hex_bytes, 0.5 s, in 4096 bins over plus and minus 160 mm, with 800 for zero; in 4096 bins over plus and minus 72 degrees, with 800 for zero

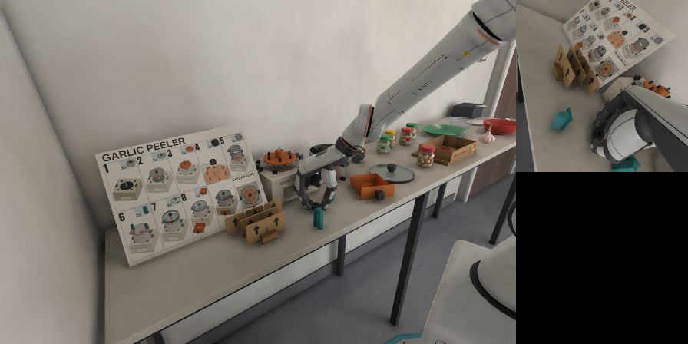R 144 440 678, 0 100 1, -92 0 40, 22, tips 21 41 178, 34 85 179, 9 85 179, -14 57 94, -30 55 84. Base. Camera 463, -4 42 91, 100 8 0

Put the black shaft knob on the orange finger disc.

7FD8023668017FD683F4E80F88D7D27F17C67DF7F57E37E48027FC7AF80880D7B5800800800
